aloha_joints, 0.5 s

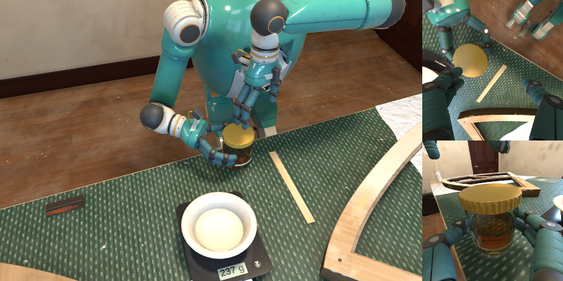R joints 22 18 30 133 -93 76 -134, 436 -199 73, 56 81 -19, 82 -57 0, 71, tips 0 -45 145, 12 43 147, -12 43 147. L joints 140 21 -75 77 -71 95 -152, 426 -142 181, -1 0 -100, -50 86 1, 104, tips 0 61 145, 12 -60 147, -12 -60 147. Torso joints 347. Camera 1010 -420 713, -68 19 -71, 27 96 -1
[2.435, 0.369, -1.306, 1.350, -1.238, 1.658, -2.651, 0.82, 0.000, 0.061, 0.145, 0.012, -0.060, 0.147, -0.012, -0.060, 0.147, 0.381, 0.320, 0.530, 2.316, -1.622, 1.332, -2.333, 0.57, 0.000, -0.045, 0.145, 0.012, 0.043, 0.147, -0.012, 0.043, 0.147, 0.347]

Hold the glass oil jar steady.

[2.434, 0.370, -1.306, 1.351, -1.238, 1.658, -2.650, 0.82, 0.000, 0.061, 0.146, 0.012, -0.060, 0.147, -0.012, -0.060, 0.147, 0.432, 0.295, 0.403, 2.320, -1.662, 1.349, -2.329, 0.45, 0.000, -0.010, 0.137, 0.012, 0.013, 0.141, -0.012, 0.013, 0.141, 0.347]
